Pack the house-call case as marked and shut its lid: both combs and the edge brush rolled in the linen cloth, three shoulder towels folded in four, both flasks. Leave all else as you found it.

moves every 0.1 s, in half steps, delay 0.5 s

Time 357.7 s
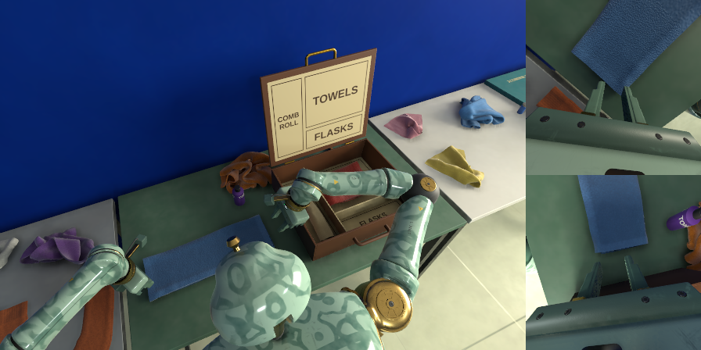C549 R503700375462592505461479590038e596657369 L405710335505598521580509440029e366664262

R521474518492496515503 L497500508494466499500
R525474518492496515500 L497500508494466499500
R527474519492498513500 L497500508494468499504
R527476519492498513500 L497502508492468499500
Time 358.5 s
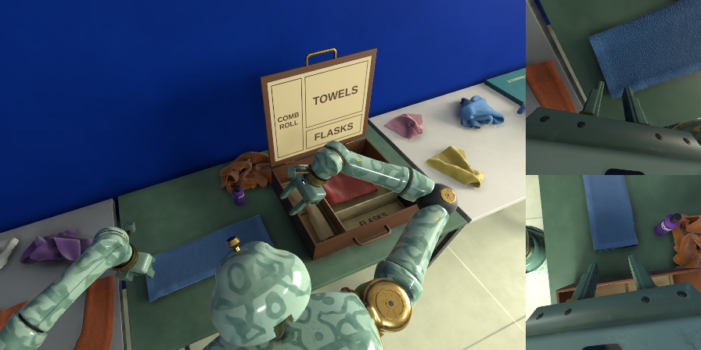C549 R511688383446584491459483590050e606661363 L404710340501599511599500486032e368660271

R533482521492496513500 L497506506494468499500
R530486517494496511500 L499506504494474499500
R520490511495498507500 L500504502496480499503
R511496506497500504500
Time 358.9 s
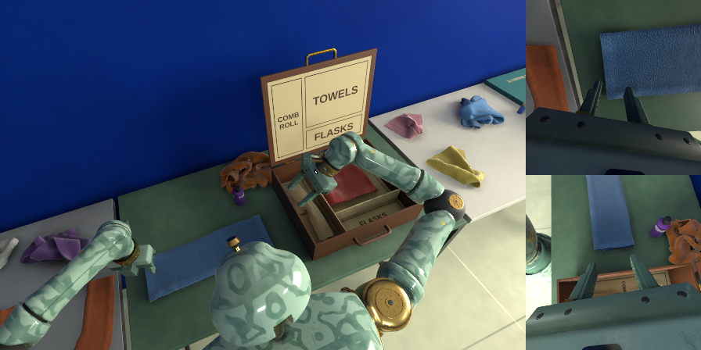C549 R517684388438577485459484590055e610663359 L403711342500600505599500511038e369658275

hold
hold
hold
hold
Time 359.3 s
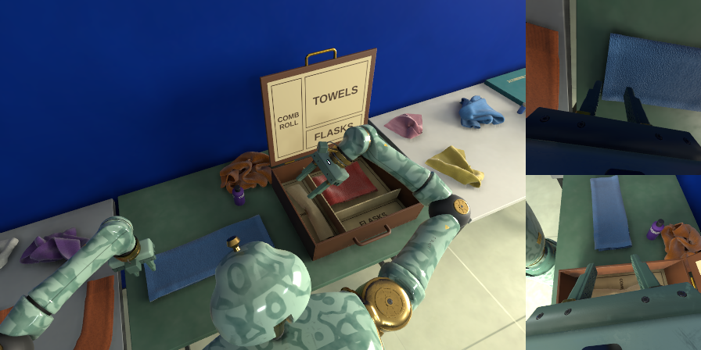C549 R524680392431569479458484589058e612664357 L402712343500600500594500533038e370656278

hold
hold
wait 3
L500516502503500494500
L499534504504500488505
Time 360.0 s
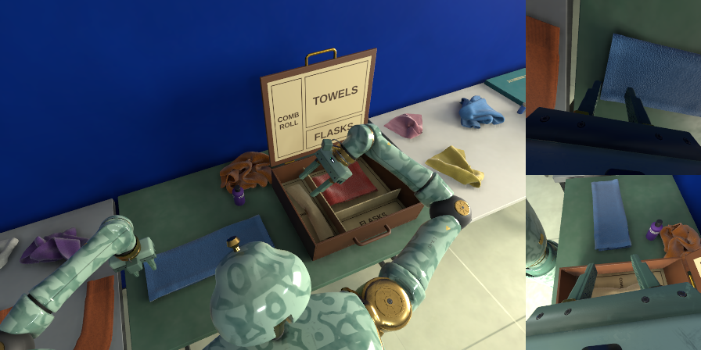C549 R525680393430568479458485589058e613665357 L402712343500600500593500537041e370656279

R498500498 L499550506507500483500
L501554506509500479500
L502548502506500485500
L502536500
L502526500502500498500
L500522498
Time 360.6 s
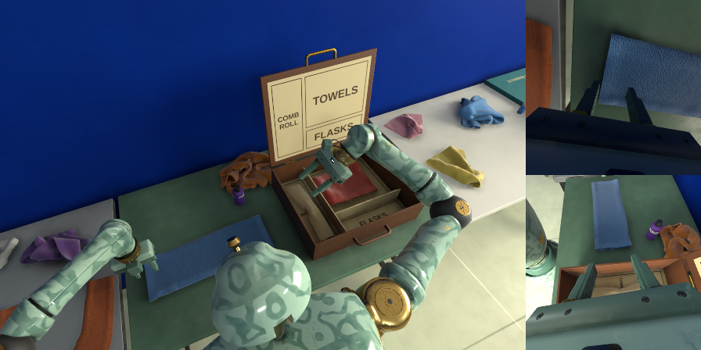C549 R525680393430568479458485589058e613665357 L402717344506600502593494537046e369659278

L498512498
L500508498
hold
hold
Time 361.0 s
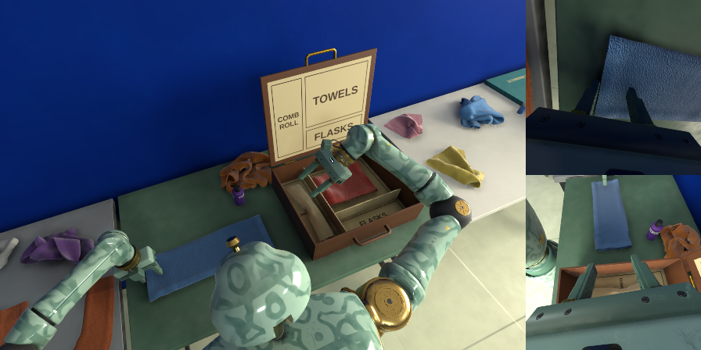C549 R525680393430568479458485589058e613665357 L403727345514599505592485536046e368666275

L500506500500500500497
L498506500500500502493
hold
L498504500500500502497
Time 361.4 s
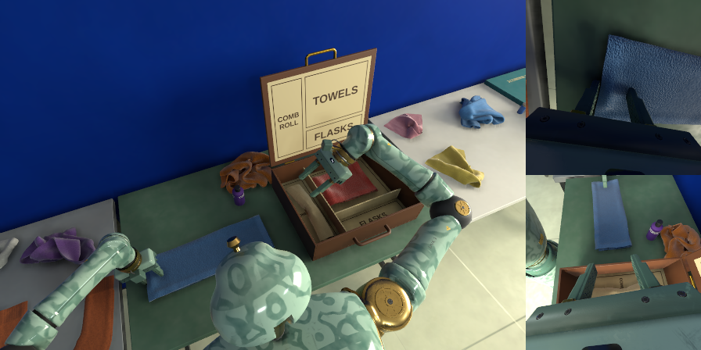C549 R525680393430568479458485589058e613665357 L402729344514599506592485537046e368667275

L498506500500500502500
L496504499500500502492
hold
L496504497
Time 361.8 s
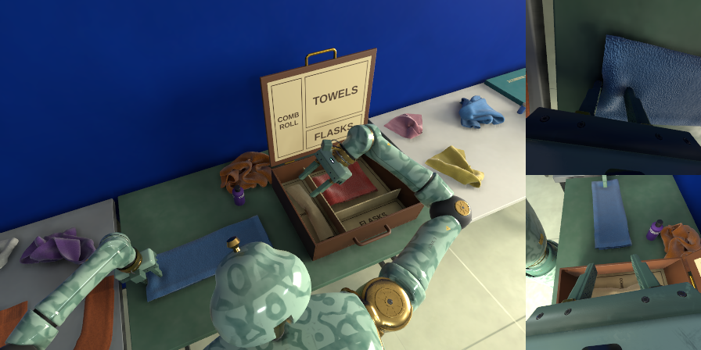C549 R525680393430568479458485589058e613665357 L402729344513599505592486537039e368667275

L498504498
hold
L498504498498500502493
hold
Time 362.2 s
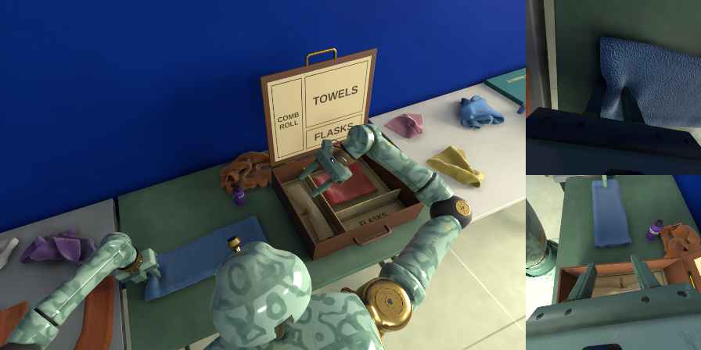C549 R525680393430568479458485589058e613665357 L402729344512599505592487537028e368667275

hold
L496506497500500502492
hold
L496506497500500500493
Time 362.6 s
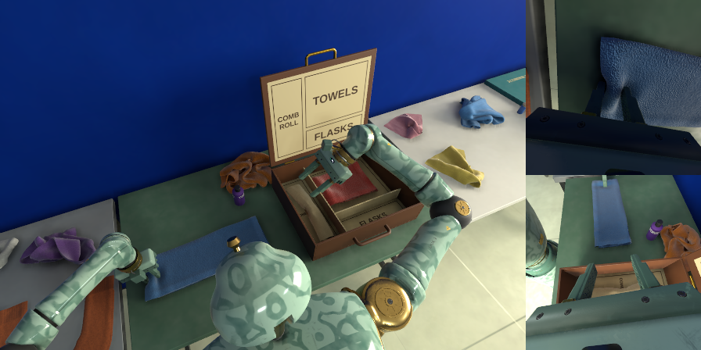C549 R525680393430568479458485589058e613665357 L402729344512599505592487537021e368667275

hold
L496506497498500502494
L496506497498500502494
L496506497500498502494
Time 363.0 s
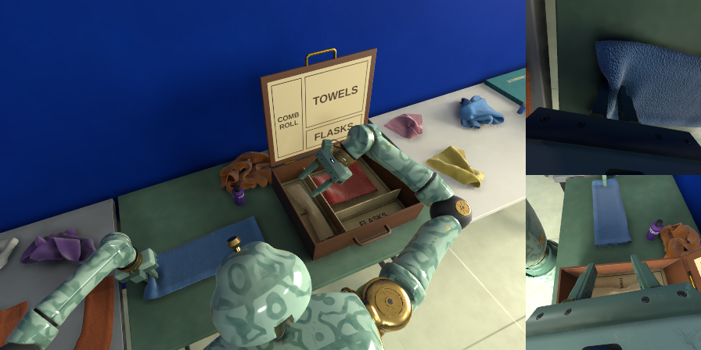C549 R525680393430568479458485589058e613665357 L402729344512599505592487537016e368667275

L496506497500498502494
L496506497498500502495
hold
hold
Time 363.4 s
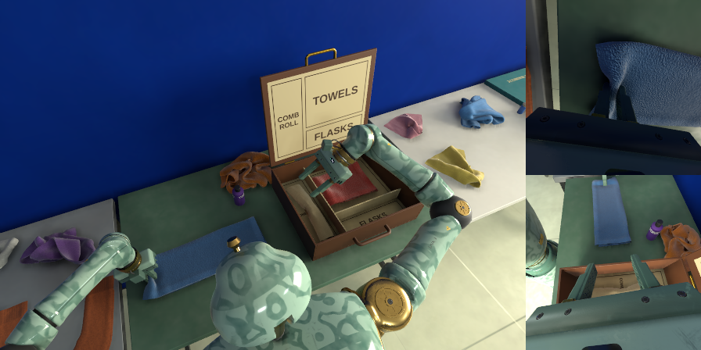C549 R525680393430568479458485589058e613665357 L401729344512599505592487536011e368667275

hold
hold
hold
hold
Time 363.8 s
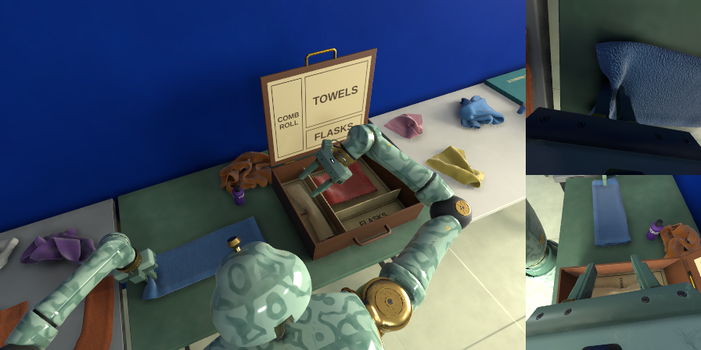C549 R525680393430568479458485589058e613665357 L401729344512599505592487537011e368667275

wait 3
L498496498500500500500
L500484498
L506468501e502480502
Re500492500 L512454504500500498500e505472507
L515452504
L517456507
R500500500 L523460508
L529462511
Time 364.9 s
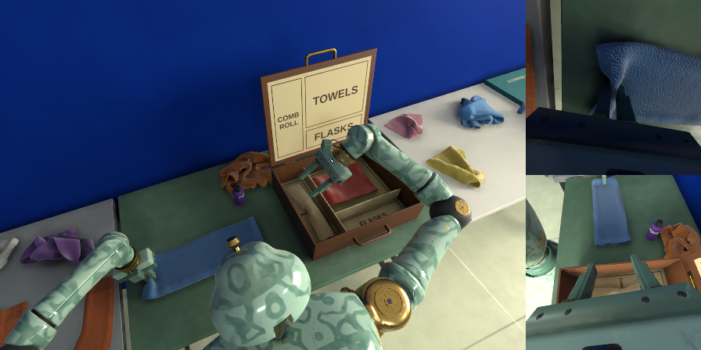C549 R525680393430568479458485589058e613665357 L401727344512599505592487537010e368666275

L533464511
L536468514
L532474513
L525482508
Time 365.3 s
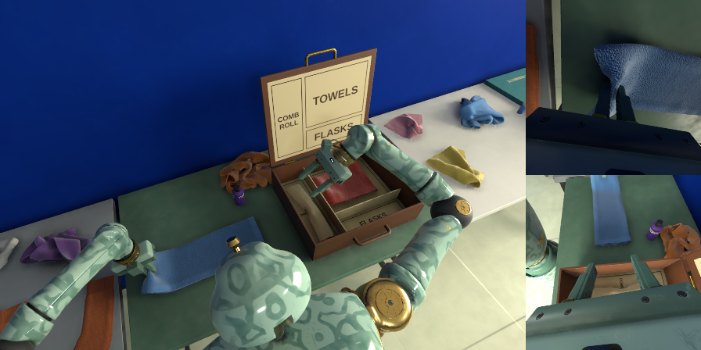C549 R525680393430568479458485589058e613664356 L404717345513599505592486537010e368661276

L514490502
L506496501
hold
hold
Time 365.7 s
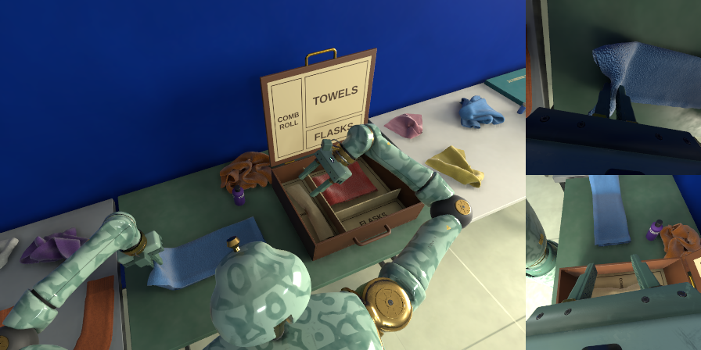C549 R525680393430568479458485589058e613664356 L412710348512599505592487537010e371656281

hold
L510490504
L521480507499500504500
L534468514497500508500
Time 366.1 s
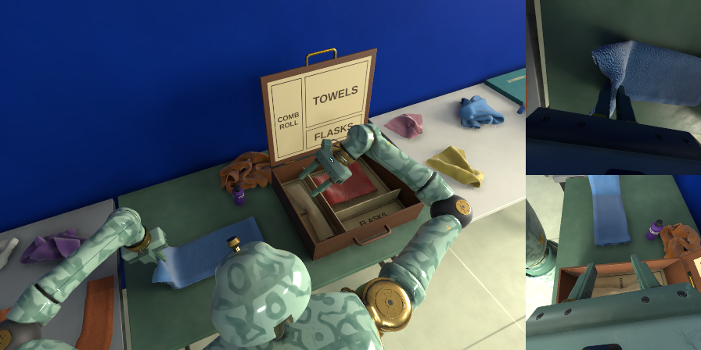C549 R525680393430568479458485589058e613664356 L414708349513599505592487537010e372655283

L546462519497500508500
L553464523497500508500
L555470523496500510500
L557476523496500510500
L559484524496500510500
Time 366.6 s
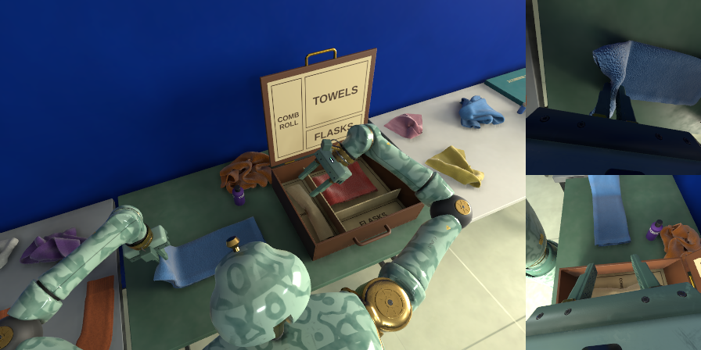C549 R525680393430568479458485589058e613664356 L416706350511599505592488537010e373653286

L563492524496500510500
L567500525498502510500
L571504527499502508500
L572504530497500508500
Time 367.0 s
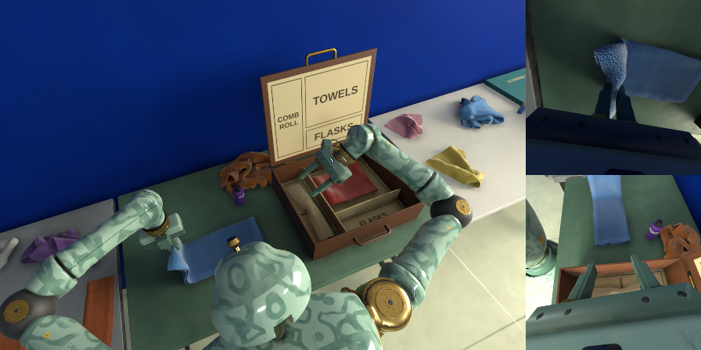C549 R525680393430568479458485589058e613664356 L426699355505600501593495537010e381645296

L572506530496500510500
L573508528496500510500
L565512525498500512500
L557516523496500512500
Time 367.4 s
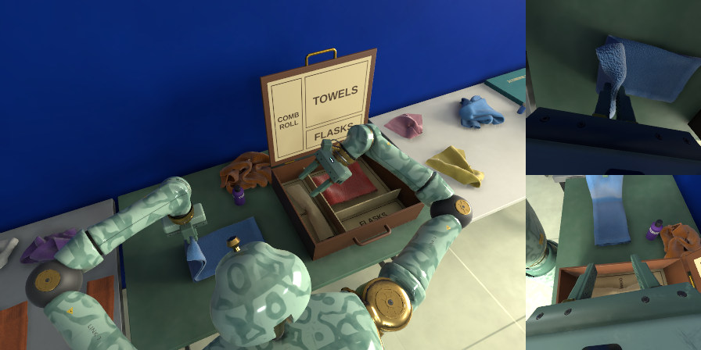C549 R525680393430568479458485589058e613664356 L440697360497600498593503537010e393639308

L553526523496500514500
L549538520496500514500
L544546517496500515500
L538548516496502515500
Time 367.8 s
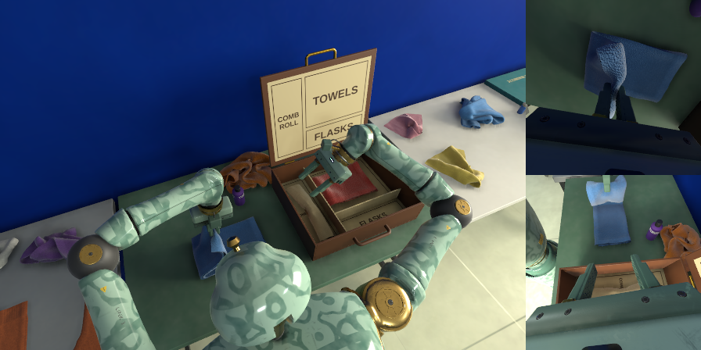C549 R525680393430568479458485589058e613664356 L455699367490599495592511537010e410636319

L534546514496502514500e557548525
L529540511496500510500e543550521
L527536510497500508500e538550516
L525536508499500508500e538552516
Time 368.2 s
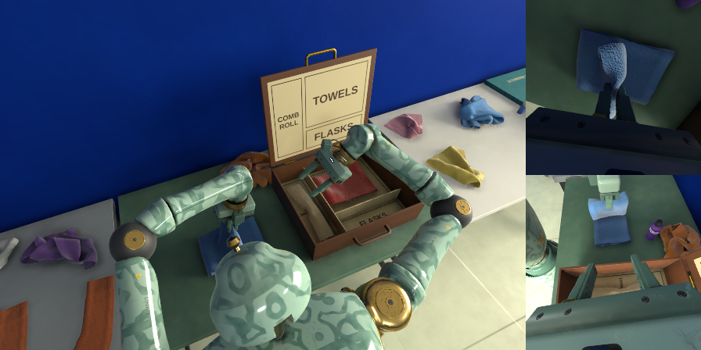C549 R525680393430568479458485589058e613664356 L467705372480598491590522537010e427639327

L523536508499500508500e537550512
L519534507499500508500e537550510
L514526504497500508500e528542502
L508518501
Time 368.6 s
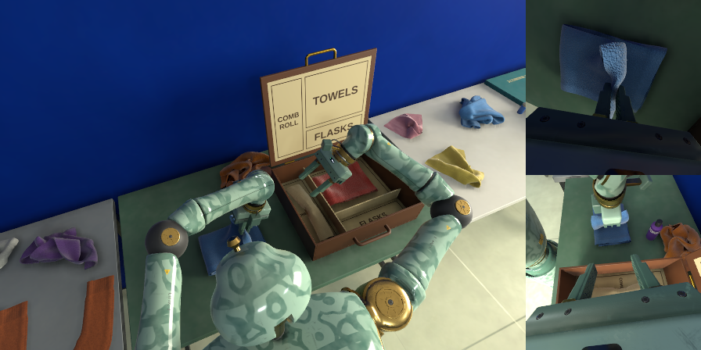C549 R525680393430568479458485589058e613664356 L474714375470595487588532535010e440648333

hold
L500502498
hold
hold
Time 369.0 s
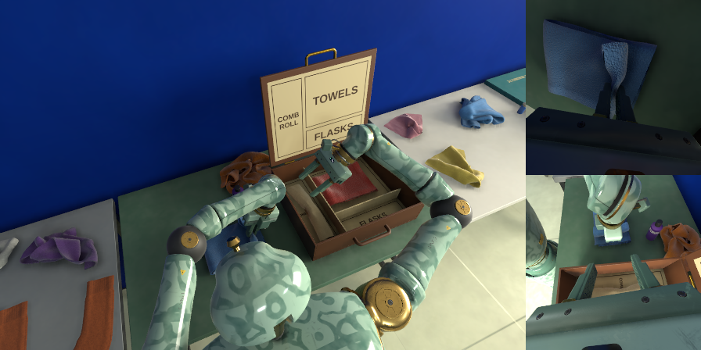C549 R525680393430568479458485589058e613664356 L479722377465592485586538535010e448659335

L500500500502500498508
L502500500503500494510
L502498500504500490505
L502498500504500490504
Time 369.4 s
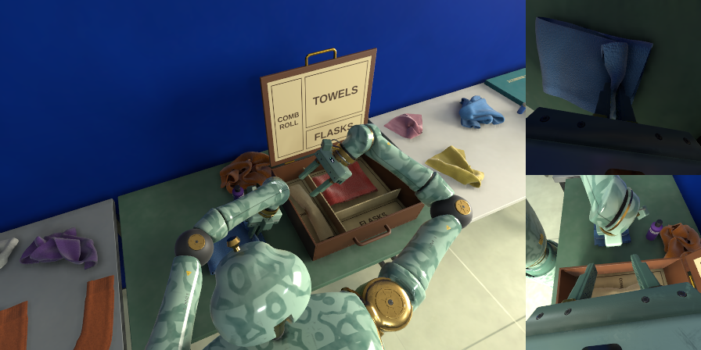C549 R525680393430568479458485589058e613664356 L480725378463592485585540534010e451662335

L502498498504500490500
L502498498503500492500
hold
L500498500500500498500
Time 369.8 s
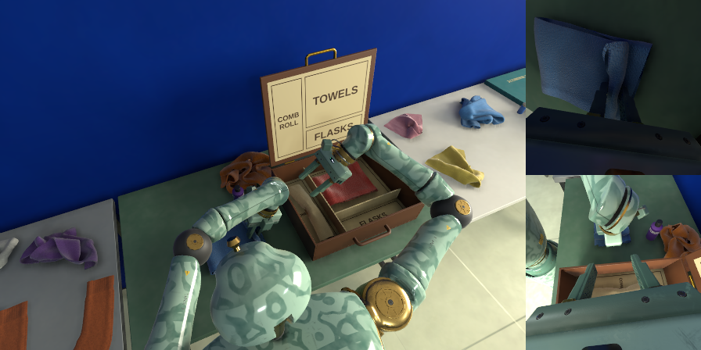C549 R525680393430568479458485589058e613664356 L481725378464592486586538535020e450662335

hold
hold
hold
hold
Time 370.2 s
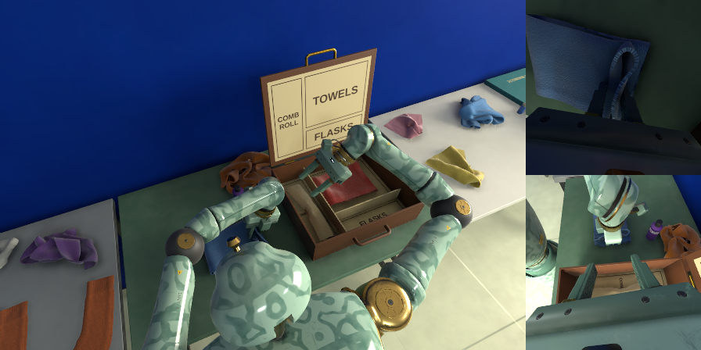C549 R525680393430568479458485589058e613664356 L481725378471595488588532536024e445662336

L506498501501500496500
L510498502503500494500
L515498504506500491500
L519498507506500489500
L523496508504500486500
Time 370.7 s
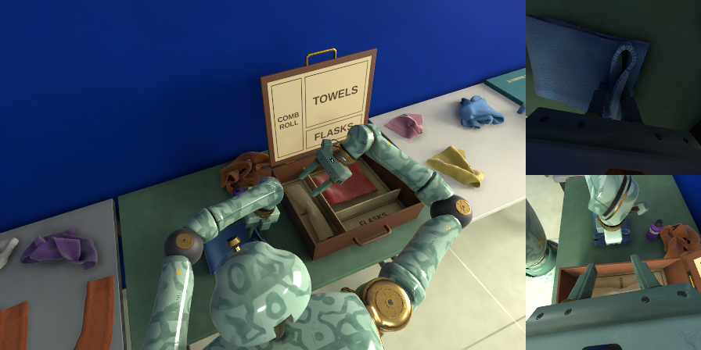C549 R525680393430568479458485589058e613664356 L481724378471595488588531536024e445662336

L523496510504500486500
L525496508506500489500
L527494508506500491500
L527490508503500492500
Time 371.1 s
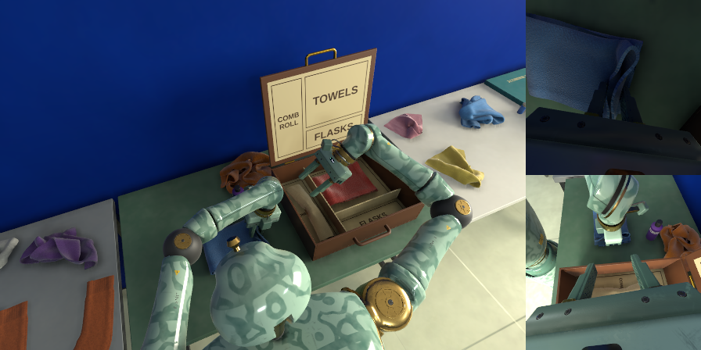C549 R525680393430568479458485589058e613664356 L484724379477597491590525536024e444662336

L523486508503500492503
L514478500503500492500
L503468492503500492503
L489454482503500494500
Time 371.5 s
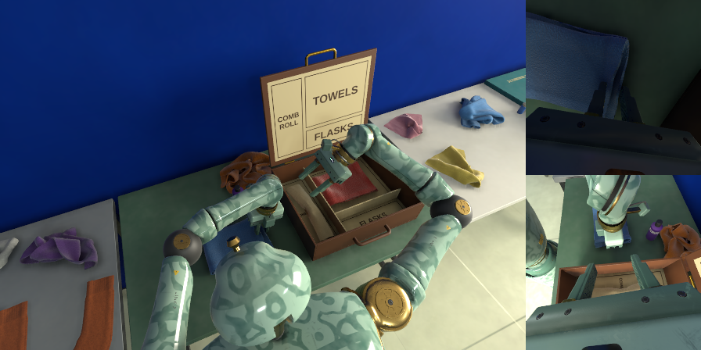C549 R525680393430568479458485589058e613664356 L489724381485599494592516537024e444663336

L480444473503500494503
L473448467501500494500
L467454468501500494503
L459460467501500496500
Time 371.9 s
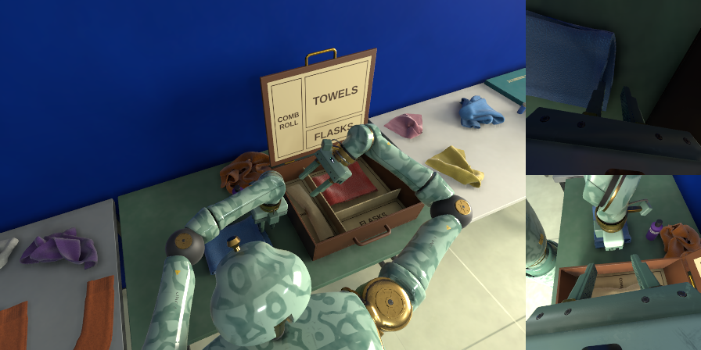C549 R525680393430568478458485589058e613664356 L493720382491599496592510537030e445662336

L451464464501500496503
L442466460501500496500
L435470461501500496500e424490472
L443480467499500496500e435496473
